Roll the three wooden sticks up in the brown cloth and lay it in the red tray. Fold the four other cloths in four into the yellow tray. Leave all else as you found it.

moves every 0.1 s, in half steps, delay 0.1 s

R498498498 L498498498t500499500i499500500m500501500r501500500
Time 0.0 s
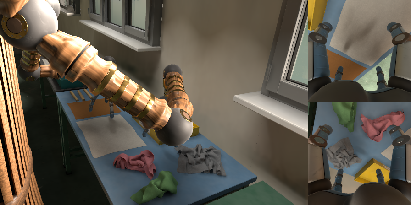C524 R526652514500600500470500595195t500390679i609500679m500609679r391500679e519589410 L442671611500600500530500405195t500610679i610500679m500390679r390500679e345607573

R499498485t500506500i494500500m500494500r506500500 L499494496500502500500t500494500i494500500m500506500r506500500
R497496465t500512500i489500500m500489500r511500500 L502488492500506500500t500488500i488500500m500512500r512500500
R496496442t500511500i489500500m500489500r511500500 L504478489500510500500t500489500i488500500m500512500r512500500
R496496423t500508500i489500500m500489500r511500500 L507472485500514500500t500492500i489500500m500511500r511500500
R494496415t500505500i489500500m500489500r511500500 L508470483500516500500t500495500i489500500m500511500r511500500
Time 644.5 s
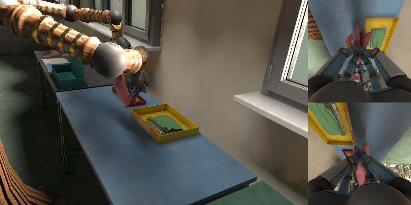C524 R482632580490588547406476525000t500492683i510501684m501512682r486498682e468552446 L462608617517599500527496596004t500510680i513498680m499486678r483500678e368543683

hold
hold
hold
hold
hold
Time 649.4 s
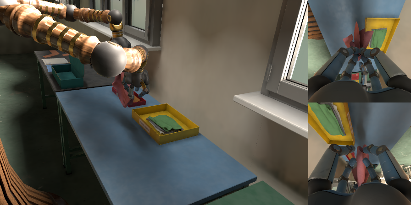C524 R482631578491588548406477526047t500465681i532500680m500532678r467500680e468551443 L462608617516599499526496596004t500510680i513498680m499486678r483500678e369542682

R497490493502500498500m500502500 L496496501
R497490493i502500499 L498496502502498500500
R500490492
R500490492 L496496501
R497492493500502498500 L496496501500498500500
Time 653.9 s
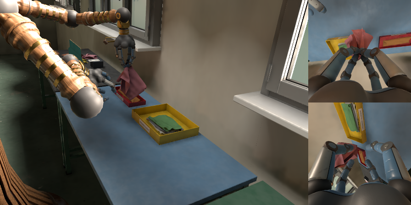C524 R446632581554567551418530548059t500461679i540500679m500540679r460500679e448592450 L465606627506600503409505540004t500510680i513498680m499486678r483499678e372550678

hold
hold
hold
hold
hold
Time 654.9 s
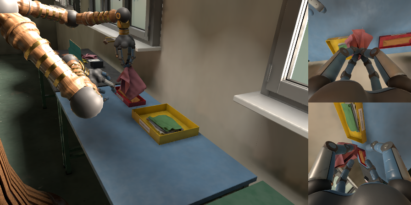C524 R446632581554567551418530548059t500461679i540500679m500540679r460500679e448592450 L465606627506600503409505540004t500510680i513498680m499486678r483499678e372550678

hold
hold
hold
hold
hold
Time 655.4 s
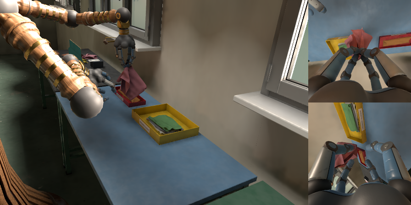C524 R446632581554567551418530548059t500461679i540500679m500540679r460500679e448592450 L465606627506600503409505540004t500510680i513498680m499486678r483499678e372550678

hold
hold
hold
R497498505504504501500t500501500m500499500r502500499
R493496513510510502500t500507500i494500500m500494500r508500499
R490496520516516503500t500512500i489500500m500488500r513500500
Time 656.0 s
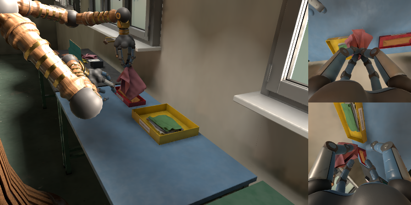C524 R445632582555566552418528551058t500461679i540500679m500539679r461500679e447592450 L465606627506600503409505540004t500510680i513498680m499486678r483499678e372550678

R488494526518518504500t500511500i489500500m500488500r512500500
R490494529520520504500t500505500i494500500m500495500r505500500
R490494529520520504500t500503500i495500500m500496500r503500500
R490496529520520504500t500503499i497500499m500497499r504500499
R490496529520520504500t500506498i493500497m500492497r508500497
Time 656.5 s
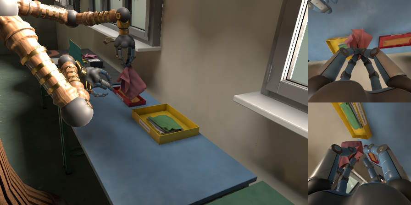C524 R443630590561560552428514569035t500474679i528500679m500528679r473500679e438604457 L465606627506600503409505540004t500510680i513498680m499486678r483499678e372550678

R490494527520520502500t500501500i499500500m500499500r501500500
R490494527520520502500t500498501i500500501 L498498500
R490496527522520505500
R492496527522520505500
R492496527520520504500
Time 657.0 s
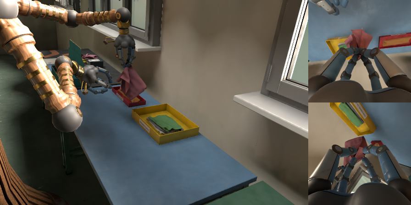C524 R442629598569553550443496582032t500474679i526500679m500526679r475500679e425616466 L465606627506600503409505540004t500510680i513498680m499486678r483499678e372550678

R493496525520520504500
R493496525524516503500e452528524
R493496525526514503500e457522517
R495496523524514503500e461518518
R497496526524512503500
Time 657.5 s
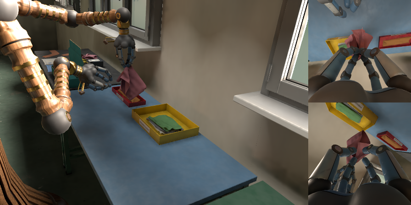C524 R441628606575546548459475588032t500474679i526500679m500526679r475500679e412624474 L465605627507600503409505540004t500510680i513498680m499486678r483499678e372550678

R499496524526512503500
R499496524525512505500
R499498524525514505500
R499496524526514503500
R499496524524512503500
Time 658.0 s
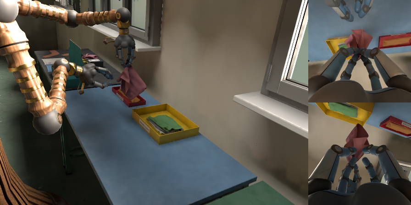C524 R441628614579538548472453584032t500474679i526500679m500526679r475500679e400629480 L465606627506600503409505540004t500510680i513498680m499486678r483499678e372550678

R501496525524512503500
R502498521524512503500
R503498517520510504500
R501498513514506503500
R499498506510504500500
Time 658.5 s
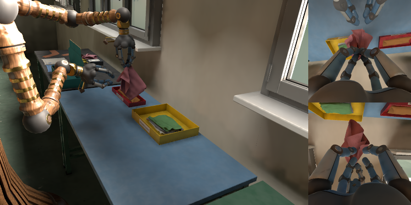C524 R442627620583533546484436575032t500474679i526500679m500526679r475500679e387632487 L465606627507600503409505540004t500510680i513498680m499486678r483499678e372550678

R500498500506502499500
hold
hold
hold
hold
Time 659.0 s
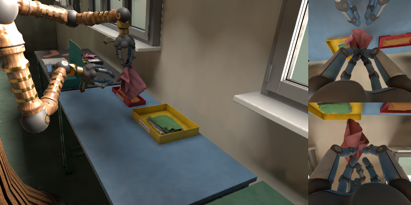C524 R442627621583531546485433573032t500474679i526500679m500526679r475500679e384632488 L465606627507600503409505540004t500510680i513498680m499486678r483499678e372550678

hold
hold
R499498496
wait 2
R504498499
R508498500e478502508
R512500503
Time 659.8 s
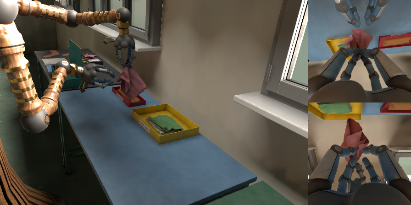C524 R443627621583531546485433573032t500474679i526500679m500526679r475500679e384632488 L465606627507600503409505540004t500510680i513498680m499486678r483499678e372550678

R516502503
R517502506
R518504504
R517504506
R517504506
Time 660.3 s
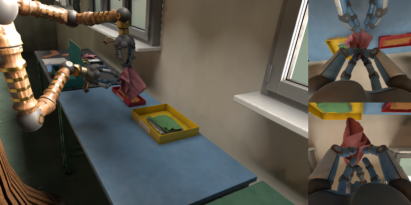C524 R448628623583531546485433573032t500474679i526500679m500526679r475500679e377633491 L465606627507600503409505540004t500510680i513498680m499486678r483499678e372550678

R515506505
R516506503
R512504503e436494531
R511502504e453494529
R508502502
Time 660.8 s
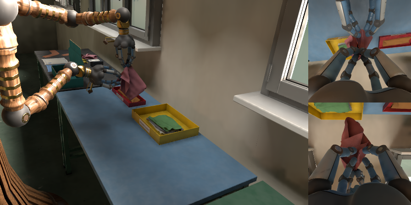C524 R452629626583531546485433573032t500474679i526500679m500526679r475500679e360632498 L465606627507600503409505540004t500510680i513498680m499486678r483499678e372550678

R506502499
hold
hold
hold
R499498496
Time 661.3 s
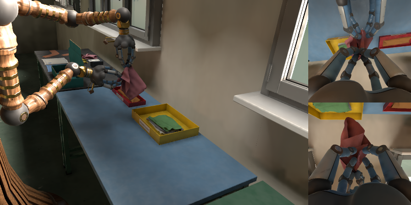C524 R454630627583531546485433573032t500474679i526500679m500526679r475500679e357632500 L465606627507600503409505540004t500510680i513498680m499486678r483499678e372550678

hold
Rt500503500i497500500m500497500r503500500
Rt500505500i495500500m500495500r505500500
Rt500506500m500495500
Rt500505500i495500500m500495500r505500500
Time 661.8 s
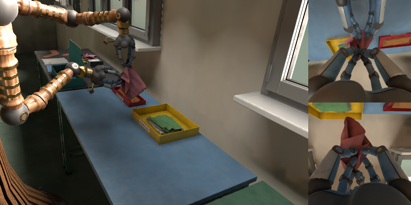C524 R454630627583531546485433573025t500478679i523500679m500523679r478500679e357632500 L465606627507600503409505540004t500510680i513498680m499486678r483499678e372550678

Rt500505500i495500500m500495500r505500500
Rt500506500i495500500m500495500r505500500
Rt500506500i494500500m500494500r506500500
Rt500506500i494500500m500494500r506500500
Rt500506500i494500500m500494500r506500500
